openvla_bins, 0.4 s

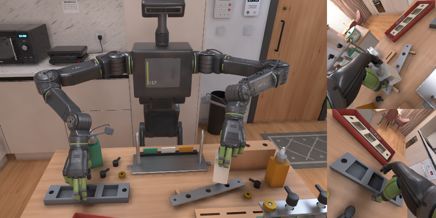R -267 266 815, 0 88 48, 5 48 -87, 80, tips 15 0 125, 23 94 125, 6 95 126, -10 40 66, -21 39 60. L 205 166 802, -1 88 48, 26 -46 85, 44, tips 16 -16 124, 24 -74 125, 7 -75 125, -10 -43 56, -22 -42 50. Base. Camera 664, 0 -88 -47

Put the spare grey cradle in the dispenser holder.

130 132 128 128 130 129 211 128 128 128 128 128 128 128 128 128 128 128 128 128 128 128 128 128 128 128 128 128 77 128 128 128 128 128 128 128 128 128 128 128 128 128 128 128 128 128 128
